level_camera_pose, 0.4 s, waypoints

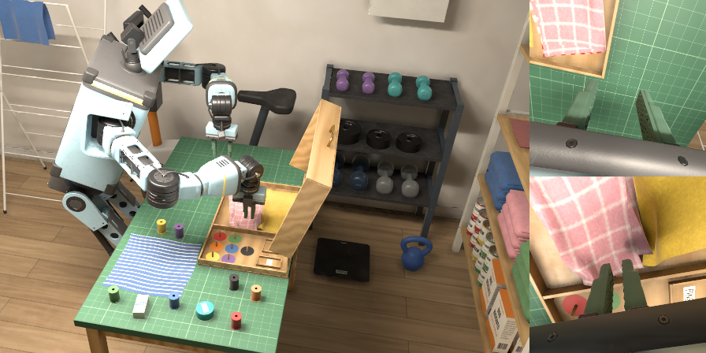R -1 1214 1497, 2 100 7, 99 -1 -14, 13. L -112 1116 1737, 1 100 1, -98 1 17, 46. Base. Camera 1280, 3 57 82, 100 -4 0
R500803624502600507599499486013 L472779684501600501402501517046 B500500500

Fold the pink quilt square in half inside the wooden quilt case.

R506802625501600501600499498026
